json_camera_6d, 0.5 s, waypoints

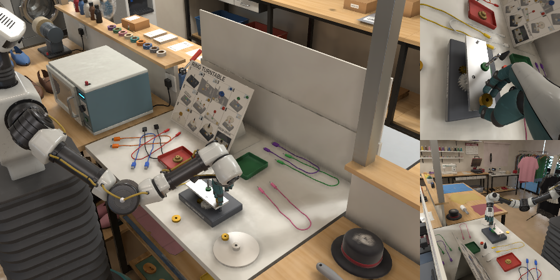R 32 198 1528, 5 83 55, -13 -54 83, 22, tips 15 28 124, 24 65 125, 6 65 125, -10 40 66, -21 39 60. Camera 1955, -5 -83 -55
{"arm": {"position": [0.032, 0.198, 1.528], "rotation": [-0.990, 0.112, -0.087, -0.134, -0.542, 0.830], "gripper": 0.022, "thumb": [0.015, 0.028, 0.124], "index": [0.024, 0.065, 0.125], "middle": [0.006, 0.065, 0.125], "ring": [-0.010, 0.040, 0.066], "little": [-0.021, 0.039, 0.060]}}

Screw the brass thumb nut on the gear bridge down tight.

{"arm": {"position": [0.032, 0.198, 1.528], "rotation": [-0.984, 0.131, -0.122, -0.174, -0.532, 0.828], "gripper": 0.005, "thumb": [0.015, 0.032, 0.123], "index": [0.024, 0.059, 0.125], "middle": [0.006, 0.059, 0.125], "ring": [-0.010, 0.041, 0.065], "little": [-0.021, 0.040, 0.059]}}
